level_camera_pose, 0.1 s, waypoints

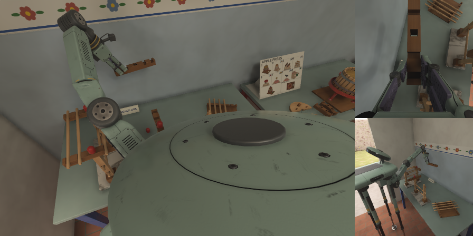R -275 439 687, 40 88 24, 51 0 -86, 27. Base. Camera 1590, 0 76 64, 100 0 0
R431610422540588524551500414027 B500500500

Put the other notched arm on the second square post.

R431610422540588524552500414017 B493438519
